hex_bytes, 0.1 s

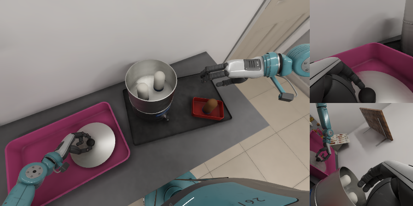R 200 381 271, -42 88 20, -90 -43 -1, 54, tips 15 12 124, 21 81 126, 4 81 125. L -286 656 120, 53 83 16, 30 0 -95, 20, tips 15 -22 124, 15 -71 125, 6 -43 74. Base. Camera 707, 2 90 44, 100 -2 0

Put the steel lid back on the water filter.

8008008008008008006FD800800800800800800800800800800800800800800800D3D800800800800800800800800800800800800
